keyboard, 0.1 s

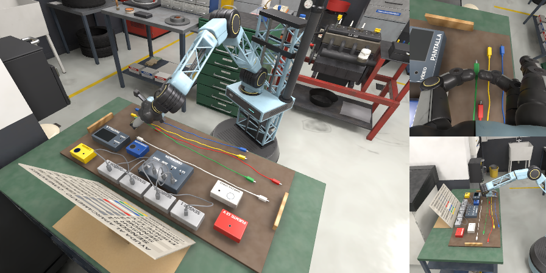R -264 643 790, -59 69 42, 48 -12 87, 4, tips 0 -17 158, 30 98 176, 0 11 161, -30 95 176. Base. Camera 704, 3 68 73, 100 -5 0

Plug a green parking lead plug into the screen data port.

> a3 r10 s4 k3 e1 x4
